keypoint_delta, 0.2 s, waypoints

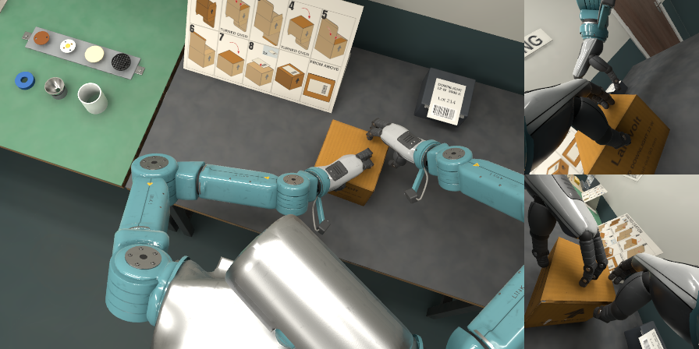R 272 1133 445, -12 98 17, -57 -21 79, 62, tips 15 8 124, 21 85 126, 4 85 125. L 204 1155 390, 31 92 23, -75 39 -54, 66, tips 15 -6 125, 21 -87 126, 4 -88 125. Base. Camera 2102, 0 95 32, 100 0 0

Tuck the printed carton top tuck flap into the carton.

R500500500t500500500i500500500m500500500 L500503501502498500496503495t499500500i500501500m500502500 B500500500
